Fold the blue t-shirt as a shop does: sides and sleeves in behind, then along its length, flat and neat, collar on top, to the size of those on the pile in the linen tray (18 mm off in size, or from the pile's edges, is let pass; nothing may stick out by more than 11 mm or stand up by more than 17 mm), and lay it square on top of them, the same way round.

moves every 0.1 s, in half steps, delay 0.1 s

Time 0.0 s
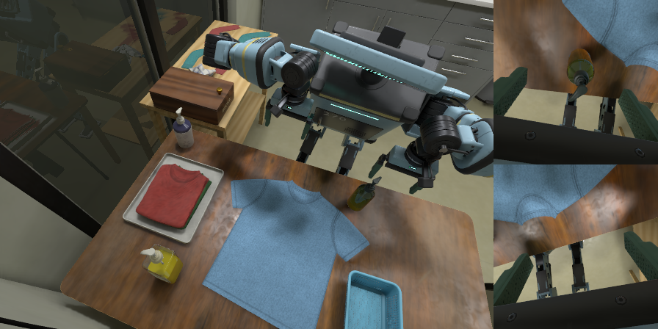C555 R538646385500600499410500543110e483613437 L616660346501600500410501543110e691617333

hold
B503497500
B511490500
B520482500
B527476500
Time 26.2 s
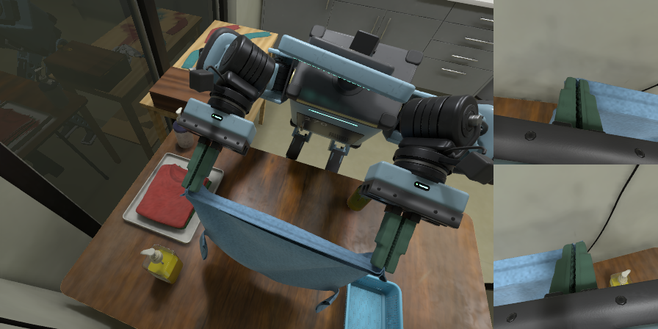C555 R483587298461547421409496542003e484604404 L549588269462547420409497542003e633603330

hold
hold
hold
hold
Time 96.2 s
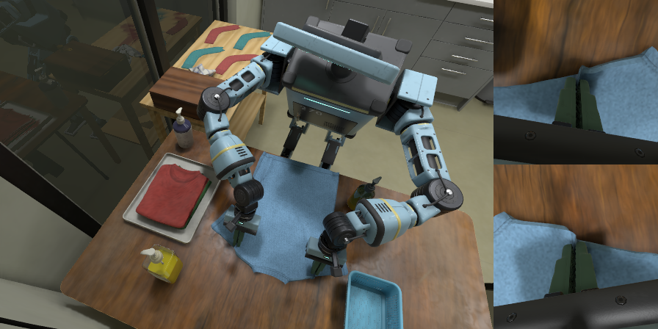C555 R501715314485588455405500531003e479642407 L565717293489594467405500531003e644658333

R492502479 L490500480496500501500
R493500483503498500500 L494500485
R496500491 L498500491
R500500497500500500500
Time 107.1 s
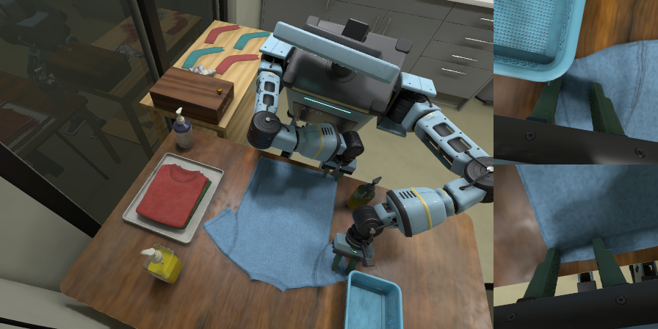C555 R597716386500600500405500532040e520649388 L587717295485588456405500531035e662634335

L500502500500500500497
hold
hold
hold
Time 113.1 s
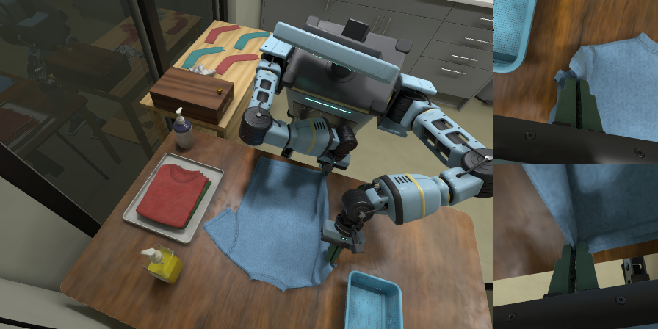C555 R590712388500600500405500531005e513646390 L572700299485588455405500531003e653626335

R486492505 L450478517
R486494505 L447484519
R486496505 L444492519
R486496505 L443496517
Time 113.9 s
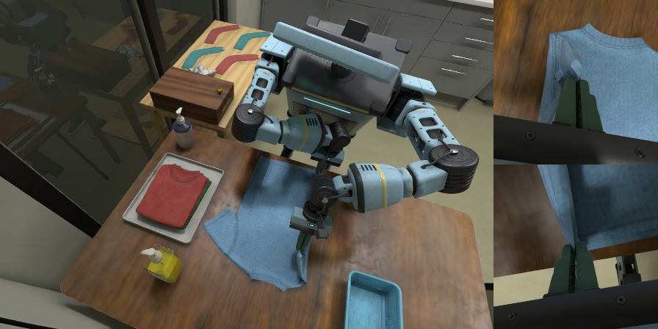C555 R584710390500600500405500531005e507645391 L549696307485588455405500531003e632624337

R490504503 L458522514e456514508
R491504504 L461524514e456518508
R492506503 L467528512e463518507
R492506503 L472528509
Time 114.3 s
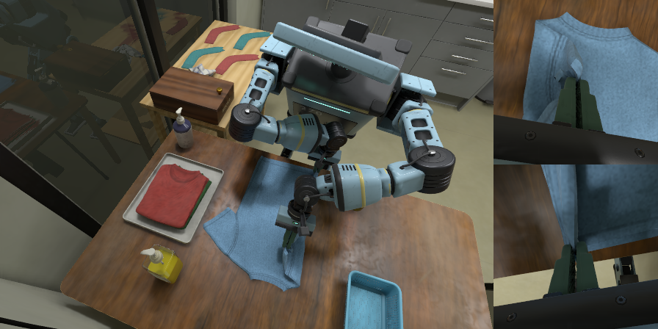C555 R581711391500600500405500531005e504645392 L540702310485588455405500531003e621628338

R494508502 L479530505
R496508501 L484530505
R497506502 L488528504
R498506501 L491528504
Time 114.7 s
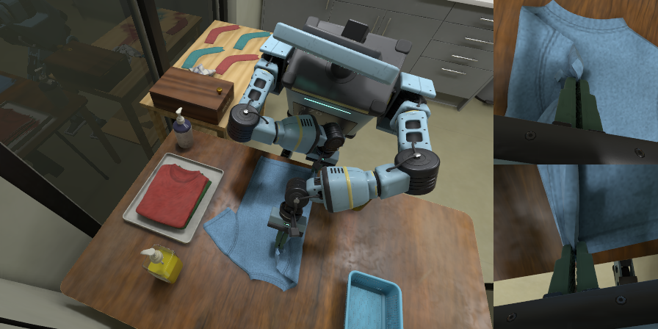C555 R580712391500600500405500531005e503646392 L535708312485588455405500531003e616632339

R498506501 L494526502
R500506500 L497524502
R500504500 L498514501
hold
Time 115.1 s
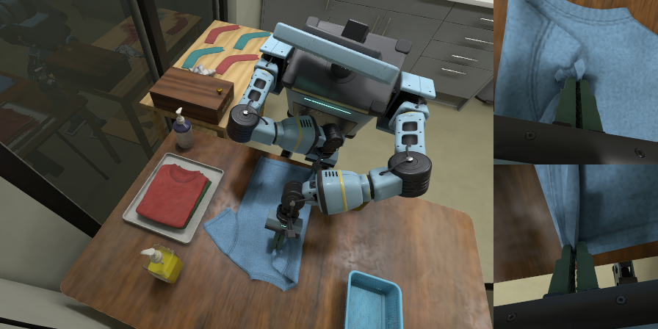C555 R580713391500600500405500531005e503647393 L534714312485588455405500531003e614636340

hold
hold
R502502499 L503502498
R504506499 L505506496502500499500
R506508498 L508508497
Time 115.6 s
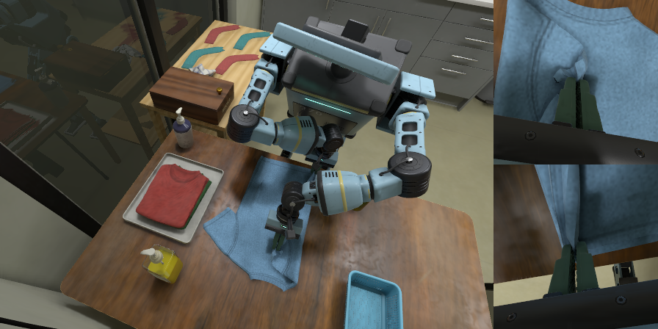C555 R580714391500600500405500531005e503647393 L534714312485588455405500531003e614636340

R506506498500500500510 L506508498500500500511
R500504500 L498506501
R492502503500500500515 L492502503500500500518
R486500505 L488500504
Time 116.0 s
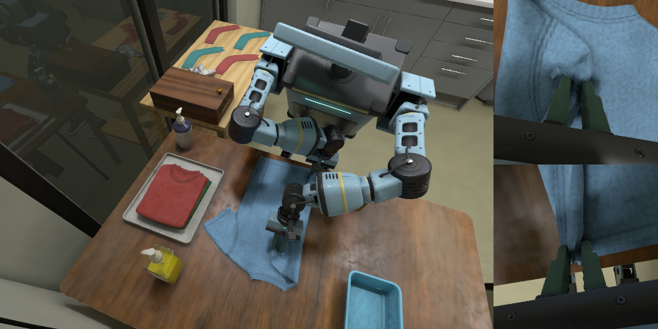C555 R581715391500600500405500531021e504648392 L535715312485588455405500531021e614637339

R486500505500500500514 L486500505500500500514
R486500505 L485500506e483498507
R486500505 L486500505e486494508
L491498502e491498504
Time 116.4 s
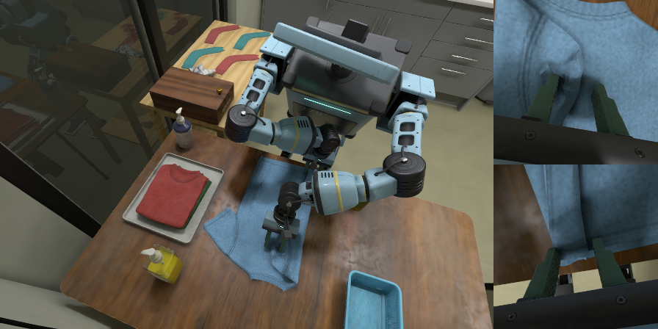C555 R578715392500600500405500531040e501648393 L532715313485588455405500531041e611638340

R497500500
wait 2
L500500500
hold
R498502501 L497502502
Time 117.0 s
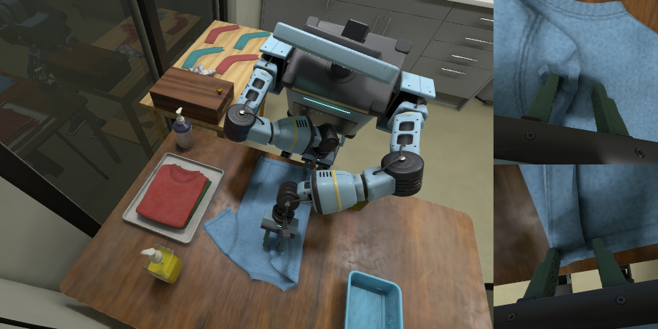C555 R577715392500600500405500531040e500647394 L531715313485588455405500531041e610637341

R491504504 L486504505
R483506507 L478506507
R479506508 L474504509
R478504507 L473500510
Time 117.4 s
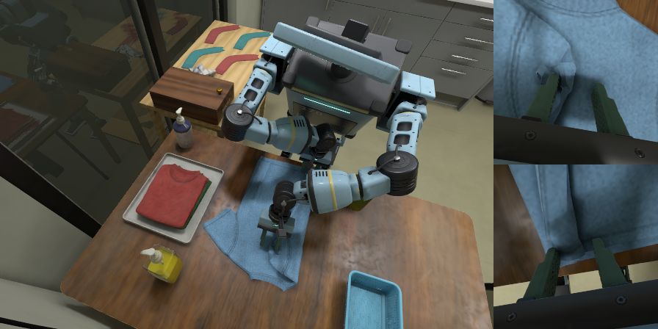C555 R574716393500600500405500531040e498648395 L528716314485588455405500531041e608639342

R478500507 L473500510
R479500508 L472500509
R478500507 L472500509
R476500508 L472500509
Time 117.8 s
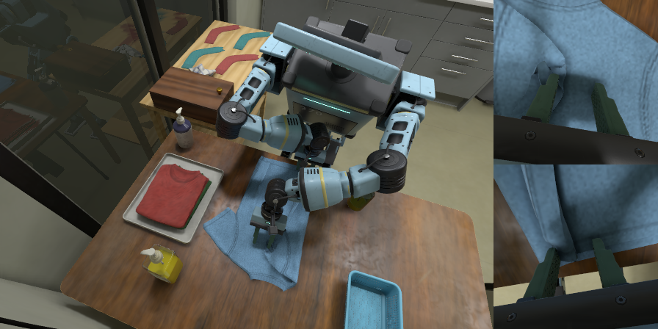C555 R570716395500600500405500531040e493648397 L522716316485588455405500531041e602641345

R478500507 L473500510
R480500507 L473500510
R480496507 L474500509e476504518
R480490507 L476500508e479500518
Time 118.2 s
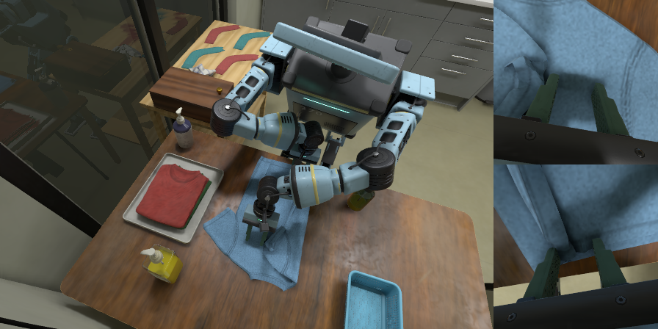C555 R565716396500600500405500531040e489647400 L516716318486588455405500531041e597643348

R482486506 L478496507
R485484504 L478494507
R487484502 L478488507
R488482501 L480480507
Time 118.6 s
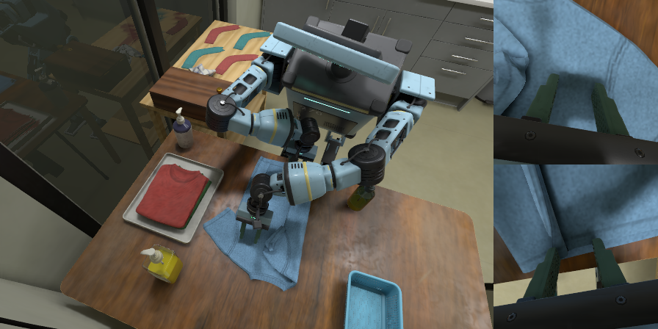C555 R561713397500600500405500531040e485645402 L510715320485588455405500531041e592644352

R490480500e490478507 L486476505
R490480500 L494476502
R490480497 L496474501
R492478496 L496474501
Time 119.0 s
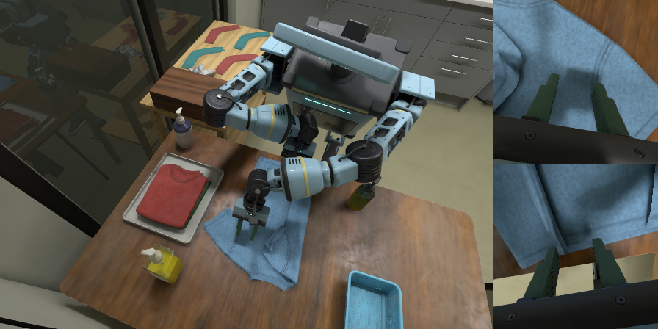C555 R559709398500600500405500531040e482641404 L508710321485588455405500531041e590642354

R494478495 L498472501
R494480495 L498472501
R496488495 L500484500
hold
